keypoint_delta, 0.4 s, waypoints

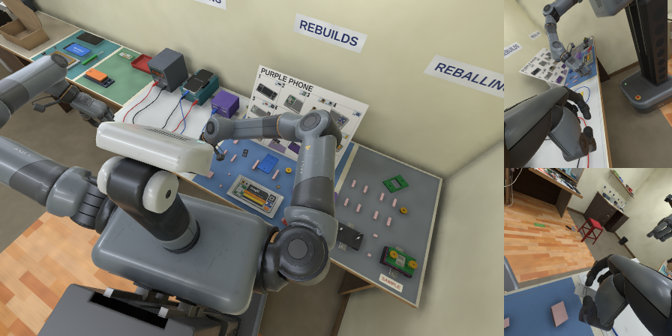R -204 810 503, 1 100 0, -99 1 -12, 8, tips 17 29 107, 25 63 109, 6 44 65, -13 42 58. L -540 699 601, 0 100 -1, -99 0 15, 4, tips 17 -32 108, 25 -60 109, 6 -44 75, -13 -40 66. Base. Camera 843, 1 85 52, 100 -1 0

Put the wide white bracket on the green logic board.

R539483479488501509512500490t500503499i500497499m500500500r500499501 L500500500505500500496500501t500500500i501500500m500500500r500500499 B500500500
